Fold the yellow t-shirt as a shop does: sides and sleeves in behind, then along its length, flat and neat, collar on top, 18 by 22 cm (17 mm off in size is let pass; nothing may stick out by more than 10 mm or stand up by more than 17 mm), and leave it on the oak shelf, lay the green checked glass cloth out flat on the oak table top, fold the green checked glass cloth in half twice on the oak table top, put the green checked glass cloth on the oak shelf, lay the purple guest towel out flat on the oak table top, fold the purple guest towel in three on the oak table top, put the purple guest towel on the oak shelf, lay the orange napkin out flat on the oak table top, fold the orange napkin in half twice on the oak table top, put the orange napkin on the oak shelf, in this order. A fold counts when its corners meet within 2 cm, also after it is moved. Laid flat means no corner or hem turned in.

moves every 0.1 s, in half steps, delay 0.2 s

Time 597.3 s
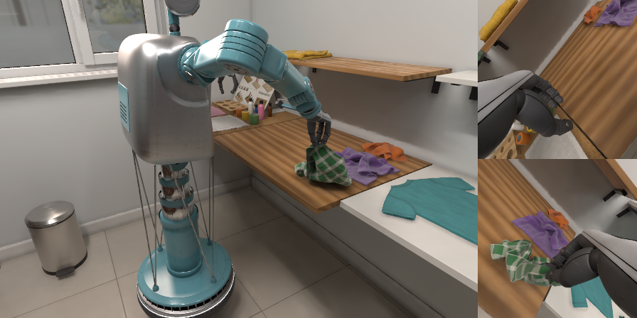C524 R560590484505600503581494558000t516537625i522550626m505549625e499512416 L481576627497600498403497474035t515478625i521428625m504428626e401550660

R492446547503494496500
R492446547503496496500
R492446547502496498500
R494444548502494498500
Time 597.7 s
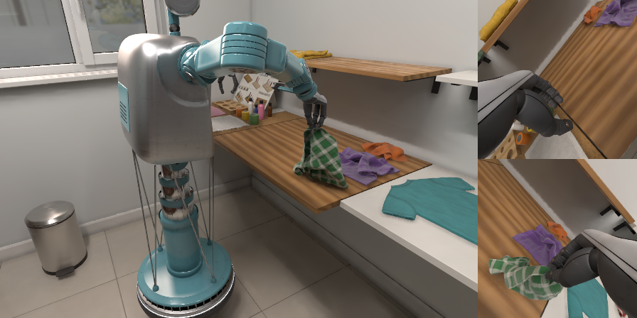C524 R559578494507600505579492561000t516537625i522550626m505549625e500512416 L481576627497600498403497474035t515478625i521428625m504428626e401550660

R494444548505494497500
R492446547505494497500
R492446547502496498500
R492446547502496498500
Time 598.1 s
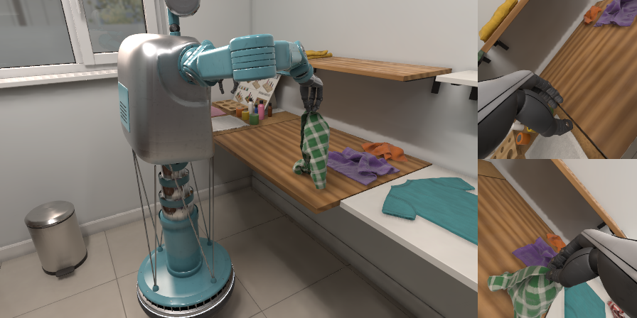C524 R557566504509599507577489563000t516537625i522550626m505549625e504517418 L481576627497600498403497474035t515478625i521428625m504428626e401550660

R494446550503494496500
R492446549
R489450551502496498500e571556569
R487452555502494498500
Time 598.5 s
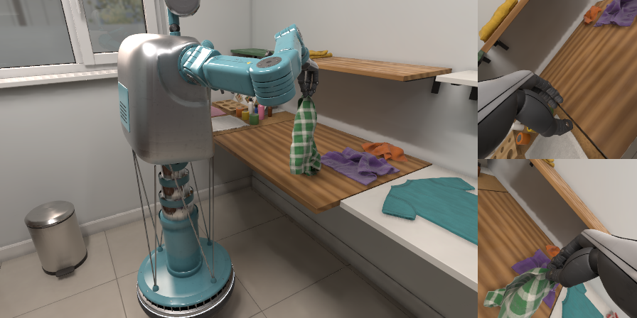C524 R556554514510599509574486566000t516537625i522550626m505549625e516529424 L481576627497600498403497474035t515478625i521428625m504428626e401550660

R487452555500494498500
R487454555500496498500
R487454555502496498500
R487452555502494498500
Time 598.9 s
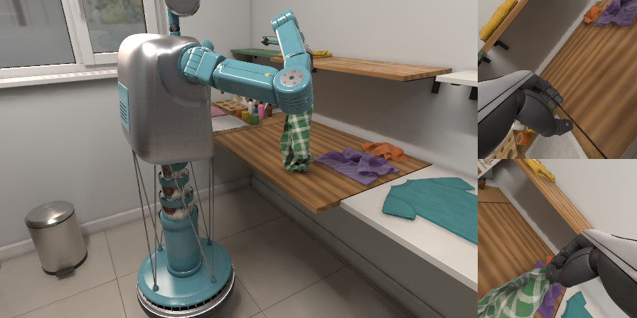C524 R553544526511599511571485568000t516537625i522550626m505549625e531539440 L481576627497600498403497474035t515478625i521428625m504428626e401550660

R487452555502494498500
R487454555502494498500
R487454555503494496500e521458556
R487452555e516448547
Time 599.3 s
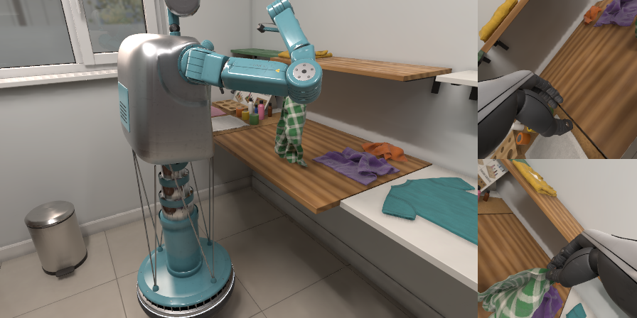C524 R550533538512599513568483571000t516537625i522550626m505549625e540536457 L481576627497600498403497474035t515478625i521428625m504428626e401550660

R487452553502496498500e512450549
R487454553502494498500e508454546
R490458549502494498500e505458543
R491462543502496498500
